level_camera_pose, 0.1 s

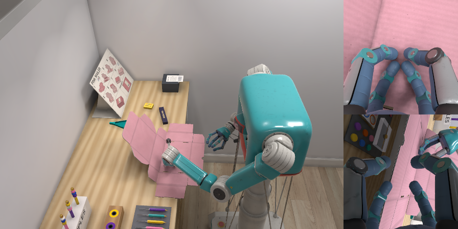R 153 1316 1298, -74 38 -56, -64 -65 40, 40, tips 0 -26 124, 26 0 123, 0 27 124, -27 0 123. L -78 1329 1211, -8 81 58, 65 -40 64, 12, tips 0 15 123, 15 0 123, 0 -11 121, -10 0 121. Base. Camera 2196, -3 64 77, 100 5 0
R538829574426538444436435540040t500500500i500500500m500500500r500500500 L480832553492581558565460564012t500500500i500500500m500500500r500500500 B500500500

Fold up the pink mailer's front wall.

R535835567426538444436435540040 L481835553493582557565460565025t500500499i501500500m500487505r486500505
